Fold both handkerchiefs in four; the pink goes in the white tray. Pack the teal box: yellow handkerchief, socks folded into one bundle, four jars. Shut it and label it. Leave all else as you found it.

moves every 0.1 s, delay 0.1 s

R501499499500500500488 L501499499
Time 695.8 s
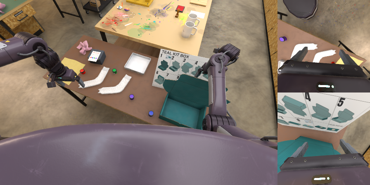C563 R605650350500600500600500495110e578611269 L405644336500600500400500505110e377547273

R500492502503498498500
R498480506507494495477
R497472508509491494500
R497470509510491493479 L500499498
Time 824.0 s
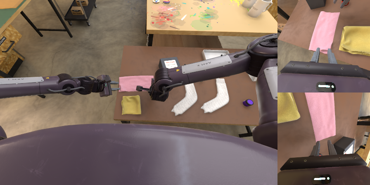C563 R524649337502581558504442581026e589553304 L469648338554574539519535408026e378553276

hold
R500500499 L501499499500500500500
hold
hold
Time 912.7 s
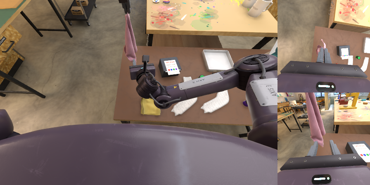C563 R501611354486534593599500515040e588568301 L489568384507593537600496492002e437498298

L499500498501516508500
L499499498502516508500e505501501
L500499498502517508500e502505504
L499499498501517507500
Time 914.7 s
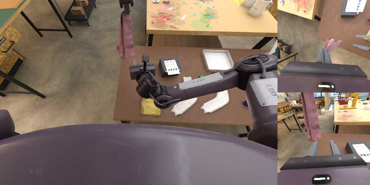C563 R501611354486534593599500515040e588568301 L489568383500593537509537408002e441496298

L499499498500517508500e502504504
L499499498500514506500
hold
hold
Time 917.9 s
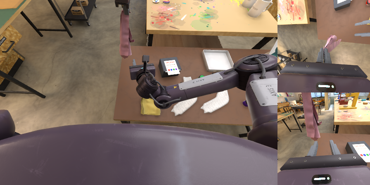C563 R501611354486534593599500515040e588568301 L489569383499593537485537408002e441497298

hold
hold
hold
hold
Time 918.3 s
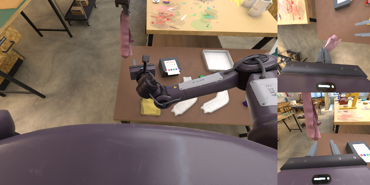C563 R501611354486534593599500515040e588568301 L489569383499593537485537408002e441497298

hold
hold
hold
hold
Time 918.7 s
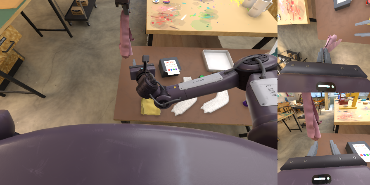C563 R501611354486534593599500515040e588568301 L489569383499593537485537408002e441497298

hold
hold
hold
hold
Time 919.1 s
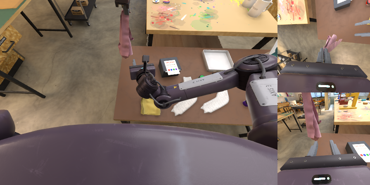C563 R501611354486534593599500515040e588568301 L489569383499593537485537408002e441497298

hold
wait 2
R496499502499493503497
R494499506497486506500
R498501507497483507500
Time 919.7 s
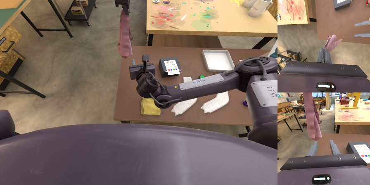C563 R500611356479535591598502521040e597577292 L489569383499593537485537408002e441497298

R497502507497482507500
R495502508496482507500
R495502508496482507495e516489491
R494502508496482507500
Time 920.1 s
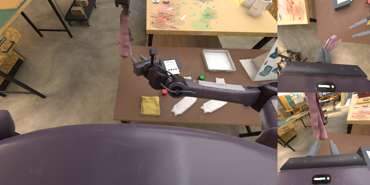C563 R498612360453535581588514545033e607577283 L489569383499593538485537408002e440497298

R494501508496483507500
R495500508496483507500
R495500508497483507496
R495500509497483506500
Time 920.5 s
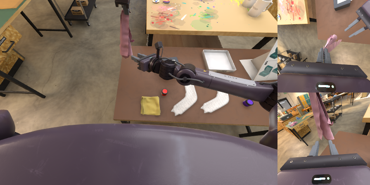C563 R496612364430533564572526565028e609574283 L489569383499593537485537408002e441497298

R494500509497483506500
R493500508497483507500
R494501507497484507500
R497499504498490504500
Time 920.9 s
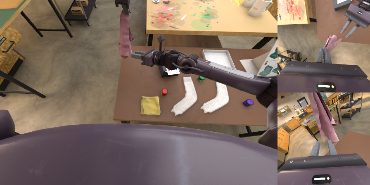C563 R493613368414527543550535579028e605573287 L489569383499593538485537408002e441497298

R499499500499497501497
R499499498
hold
hold
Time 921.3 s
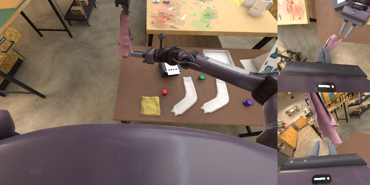C563 R493613369411526537545538581025e604573287 L489568382499593538485537408002e441497298

hold
hold
hold
hold
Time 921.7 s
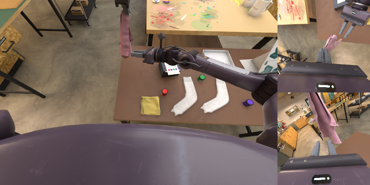C563 R493613369411526537545538581025e604573287 L489569382499593537485537408002e441497298

hold
hold
hold
hold
hold
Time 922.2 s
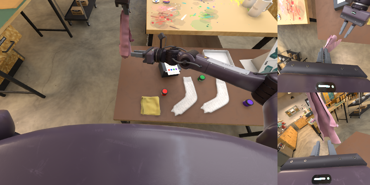C563 R493613369411526537545538581025e604573287 L489569382499593537485537408002e441497298

hold
R499499499
hold
hold
hold
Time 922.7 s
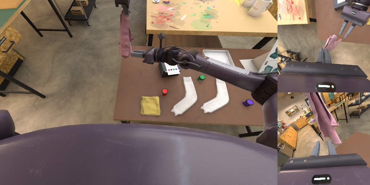C563 R493613369411526537545538581025e604573287 L489569382499593537485537408002e441497298

hold
hold
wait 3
R493501502
R487502504
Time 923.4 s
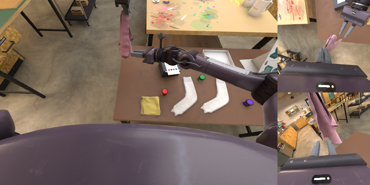C563 R492613369411526537545537581025e603574288 L489568382499593538485537408002e440497298

R484503505e486501511
R485503505
R485503505
R486502504
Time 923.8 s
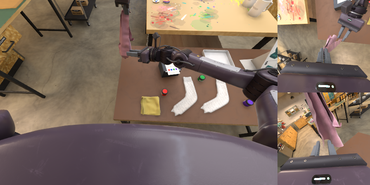C563 R485615372411526537545538581025e598575292 L489569382499593537485537408002e441497298

R491501502
hold
hold
R500499499500500500475
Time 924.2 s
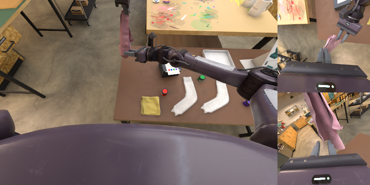C563 R483615373411526537545538581025e596575293 L489568382499593537485537408002e441497298

hold
hold
hold
hold
hold
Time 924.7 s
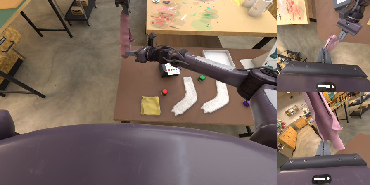C563 R483615373411526537545538581002e596575293 L489568382499593537485537408002e441497298

hold
hold
hold
hold
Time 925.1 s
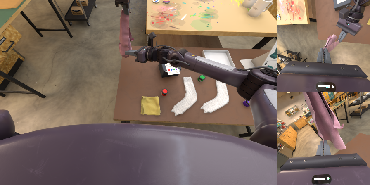C563 R483615373411526537545538581002e596575293 L489568382499593537485537408002e441497298

hold
hold
R501499498501500499500 L499499498
R506498494502499495500 L496498495500500497500
R512497490503498491500 L493497491499500495500
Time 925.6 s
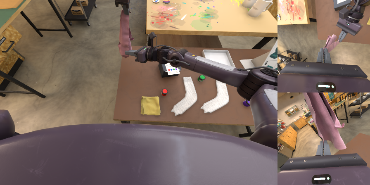C563 R483615372411527537545536581002e597574293 L488568382499593537485537408002e439497297

R515497489503498490500 L492497489498500494500
R515497488503498489500 L492498488498500493500
R515496489503498489500 L492500489498500493500
R514495489503498489500 L492501489499500494500
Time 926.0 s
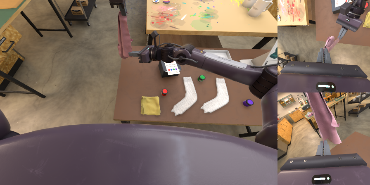C563 R490614368415539537548525584002e603567291 L485568378508593535489536407002e428497296

R514495489504498489500 L493501489499500494500
R514494489504498489500 L493501489498500493500
R514494489503498489500e507481499 L493502488498500493500
R513494490503498489500 L493503488498500494500
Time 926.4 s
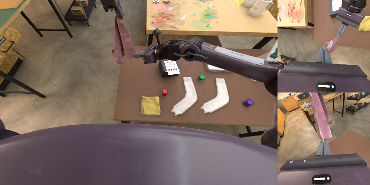C563 R497612364422550537549512587002e608560289 L482568374517593533493535406002e418499293

R513494490503498489500 L494503489498500494500
R513494490503498489500 L494504488498499493500
R513494490503498489500 L494505488499499493500
R513494490503498489500 L495505488499500494500
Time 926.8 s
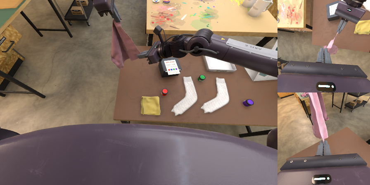C563 R503609360430561537547500588002e611553288 L479570369526591531497533406002e408503291

R513494490504498489500 L495506488498500494500
R513493490504498489500 L495507488498500493500
R512493490503498489500 L496507488499500493500
R511493491503499489500 L496508488499500494500
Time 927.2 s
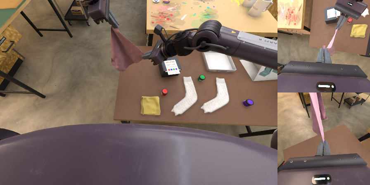C563 R509607356440570539544488589002e612548287 L477573365535589529500531405002e400508288

R511494491503499489500 L496509487498500494500
R511494490503498489500 L496510487498499494500
R511493490503498489500 L497510488498499493500
R510493491504498489500 L498510488499500493500
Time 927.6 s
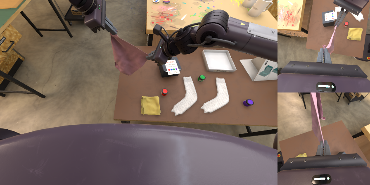C563 R513604352451577541538477589002e612543287 L476578360543586527504528404002e393514285

R509493491504498489500 L498511487499500494500
R510493491503498489500e494484504 L498512487498500494500
R510493491503498489500 L499513487498500494500
R509494491503499489500 L499513487499500493500
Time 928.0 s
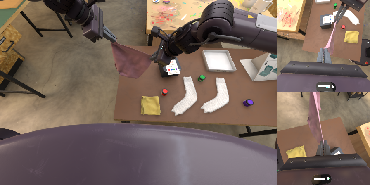C563 R518601349463582544531466589002e611537288 L475583355551582525506526404002e386520281

R508494491503499489500 L500513487499499493500
R508493491504498489500 L500513487498499494500
R508493491504498489500 L500514487498500494500
R508493491503499489500 L501514487499500494500
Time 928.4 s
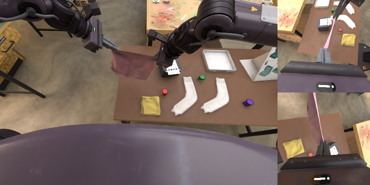C563 R521599345475584548522457588002e608532290 L475589350559577524510522403002e381527277

R507493491503499489500 L501515487499500494500
R506493492503498490500e488483505 L501514488498500494500
R505496495502499493500e493485502 L500508492
hold
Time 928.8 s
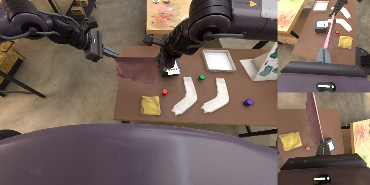C563 R524596342486585551513451586002e604526292 L476596345566571522511519403002e379532274

L500500499
hold
hold
hold
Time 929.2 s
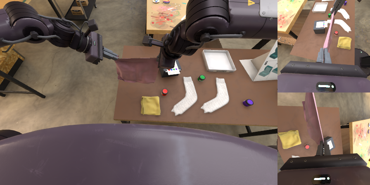C563 R524596342488585551513450586002e603525292 L476596344567571522512519403002e378533274

hold
hold
R502499499
hold
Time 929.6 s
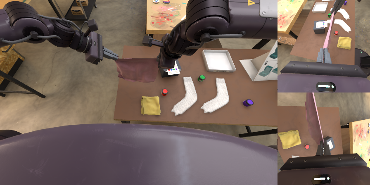C563 R524596342488585551513450586002e603525292 L476596344567571522511519403002e378533274

hold
hold
hold
hold
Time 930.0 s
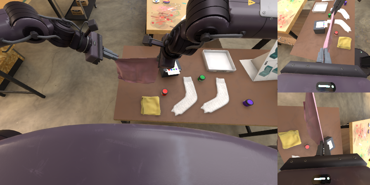C563 R524596342488585551513450586002e603525292 L476596344567571522512519403002e378533274

hold
hold
hold
hold
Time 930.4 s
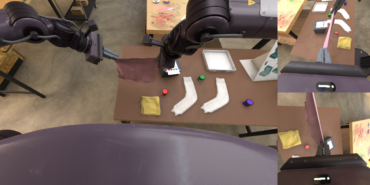C563 R524596342488585551513450586002e603525292 L476596344567571522512519403002e378533274

hold
hold
hold
hold
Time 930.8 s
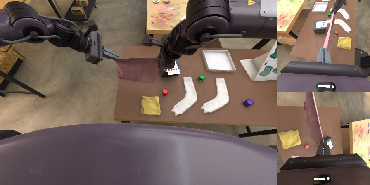C563 R524596342488585551513450586002e603525292 L476596344567571522512519403002e378533274

hold
hold
R501507496 L499507497
R500514493 L498514494
R500517492 L498517492
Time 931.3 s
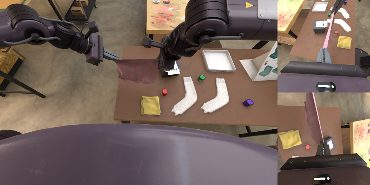C563 R523599341488585551513450586002e603527292 L476599343567571522511519403002e378534274

R499517492 L499517492e499510501
R499517491 L499517492
R500518492 L499517493
R500520499 L499519499
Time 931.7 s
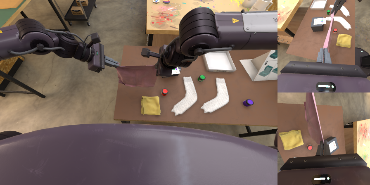C563 R523606338488585551513450586002e602530294 L476606340566571522512519403002e377537273

R501521505 L500521506
R502520511 L500519512
R502517514 L501516514
R502515514 L501515514
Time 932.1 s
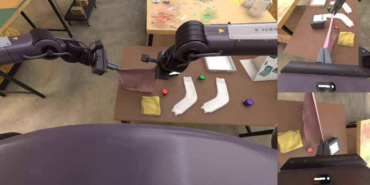C563 R523615342488585551513451586002e602535296 L476615345566572522512519402002e380539278

R502514514e499507502 L500515514
R502514514e498505502 L500514515
R502514514 L500514515
R501515515 L500514515
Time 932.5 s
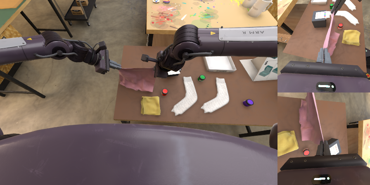C563 R523621349488585551513450586002e601537297 L476621351566572522511519402002e383540284

R502515515 L501514515
R502515514 L501515515
R502514514 L501514515
R502515514 L500514514e513502516
